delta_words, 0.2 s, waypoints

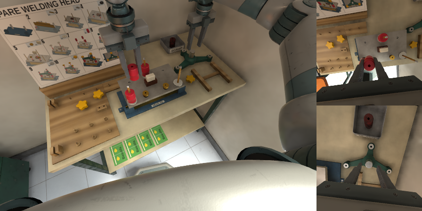R 201 448 669, 0 100 0, 90 0 44, 58. L -94 353 364, 0 100 -1, 90 1 44, 36. Base. Camera 549, 0 85 52, 100 0 0

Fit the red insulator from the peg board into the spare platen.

R right 1 down 3 tipaway 0 L right 65 up 17 away 18 tipaway 0 close 10 B500500500
